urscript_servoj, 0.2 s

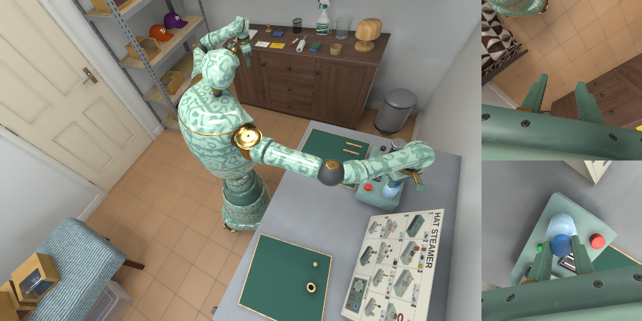R joints 98 67 -96 51 -120 106 56, 475 -621 158, 1 0 -100, -96 27 -1, 28. L joints 106 72 -77 116 159 -141 85, 379 356 294, -1 0 -100, 28 96 0, 42. Torso joints 372. Base. Camera -138 -767 1072, 14 56 -81, 85 -49 -19
servoj([1.7092, 1.1633, -1.6775, 0.8917, -2.0959, 1.8451, 0.9835]) # right
rq_move(190) # right
servoj([1.8446, 1.2582, -1.3367, 2.0178, 2.7703, -2.4676, 1.4804]) # left
rq_move(157) # left
set_torso([0.372])
set_base([0.000, 0.000, 0.0000])

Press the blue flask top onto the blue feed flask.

servoj([1.6809, 1.1543, -1.6735, 0.8731, -2.0788, 1.8215, 0.9839]) # right
rq_move(209) # right
servoj([1.8472, 1.2501, -1.3394, 2.0135, 2.7720, -2.4698, 1.4860]) # left
set_base([0.000, 0.000, 0.0007])
